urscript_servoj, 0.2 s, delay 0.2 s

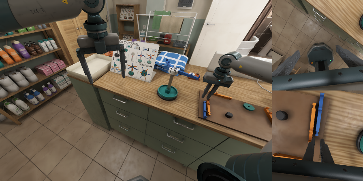R joints 103 89 -104 105 -90 89 59, 446 -607 57, 0 0 -100, 68 73 0, 18. L joints 113 14 -85 97 -67 97 -95, 522 -17 285, 0 0 -100, 0 -100 0, 128. Torso joints 689. Base. Camera 135 -28 541, 71 -22 -67, -30 -96 0
servoj([1.7928, 1.5513, -1.8132, 1.8338, -1.5746, 1.5497, 1.0341]) # right
rq_move(219) # right
servoj([1.9709, 0.2509, -1.4912, 1.6930, -1.1636, 1.6932, -1.6586]) # left
rq_move(0) # left
set_torso([0.689])
set_base([0.000, 0.000, 0.0000])

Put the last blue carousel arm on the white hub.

servoj([1.7360, 1.5567, -1.8410, 1.8313, -1.6004, 1.4643, 1.0110]) # right
